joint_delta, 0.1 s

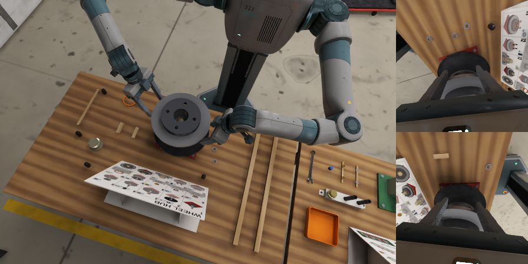R joints 112 71 -122 119 -75 58 -38, 506 -327 182, 6 38 -92, -98 19 1, 80. L joints 80 19 -81 101 89 -76 159, 556 -74 181, -8 -37 -92, 98 -19 -1, 80. Torso joints 802. Base. Camera 932 -59 1044, -39 -6 -92, -29 95 6

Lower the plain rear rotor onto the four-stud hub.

R478500491501492455487499 L477500500500486529493499 T502 B500500500
